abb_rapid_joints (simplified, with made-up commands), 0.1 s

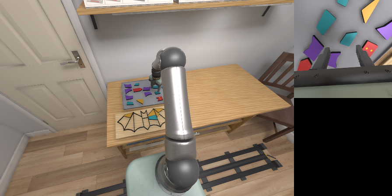R joints 8 48 -1 85 1 48 46, 629 -91 59, -1 0 -100, -82 -57 0, 60. Torso joints 479. Base. Head -14 50. Camera 7 132 726, 62 -15 -77, -23 -97 0
MoveAbsJ [8.2,47.7,-0.9,84.7,1.1,48.0,46.0], v10, fine, tool0;
g_MoveTo 59.6;
Set_torso [479.2];
Set_base [0.0,0.0,0.0];
Set_head [-13.6,50.2];

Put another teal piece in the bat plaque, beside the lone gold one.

MoveAbsJ [11.8,52.3,3.6,76.0,-3.5,51.7,30.0], v400, fine, tool0;
Set_base [0.0,-0.1,0.0];
